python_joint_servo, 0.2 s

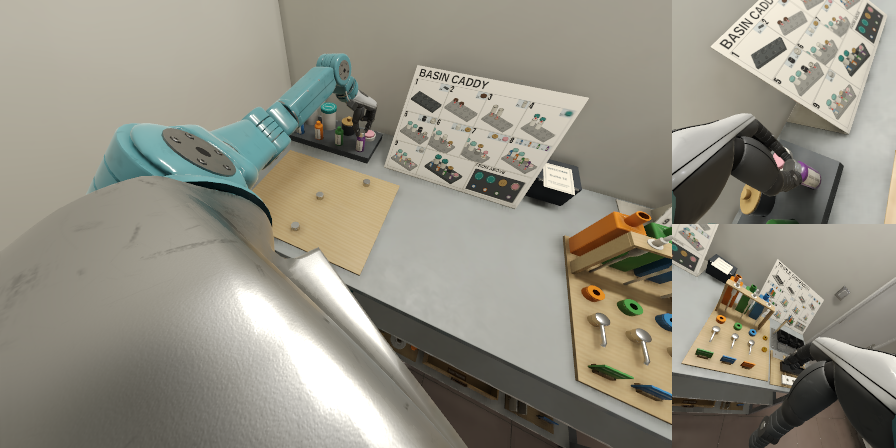R joints 37 60 0 120 61 -98 25, 461 -391 261, 0 -1 -100, 100 0 0, 96, tips 15 -12 123, 21 106 124, 4 106 125. L joints 46 51 -8 58 58 -66 -21, 563 572 100, 0 0 -100, -100 0 0, 10, tips 16 -28 125, 15 -62 126, 6 -45 62. Torso joints 314. Base. Camera 106 59 538, 32 47 -82, 83 -56 0
right.servo_j([0.647, 1.054, 0.005, 2.088, 1.057, -1.714, 0.442])
right.gripper.move(0.096)
right.move_thumb(0.015, -0.012, 0.123)
right.move_index(0.021, 0.106, 0.124)
right.move_middle(0.004, 0.106, 0.125)
left.servo_j([0.794, 0.897, -0.147, 1.020, 1.009, -1.160, -0.369])
left.gripper.move(0.010)
left.move_thumb(0.016, -0.028, 0.125)
left.move_index(0.015, -0.062, 0.126)
left.move_middle(0.006, -0.045, 0.062)
torso.move(0.314)
base.move(0.000, 0.000, 0.000)

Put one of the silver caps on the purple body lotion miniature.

left.servo_j([0.789, 0.896, -0.146, 1.022, 1.007, -1.153, -0.369])
left.gripper.move(0.000)
left.move_thumb(0.016, -0.030, 0.124)
left.move_index(0.015, -0.060, 0.125)
